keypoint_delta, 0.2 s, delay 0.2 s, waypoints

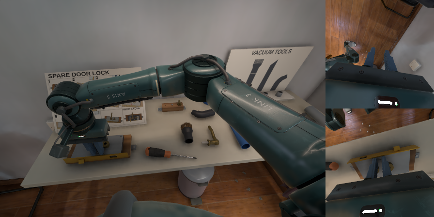R -210 395 245, 0 100 0, -99 0 -11, 13. L -625 329 109, -1 100 0, -32 0 95, 26. Base. Head -14 41. Camera 441, 0 66 75, 100 0 0

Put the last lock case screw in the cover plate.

R525455505499499498499499499 L499501500502500499502499499 B500500500 E502500
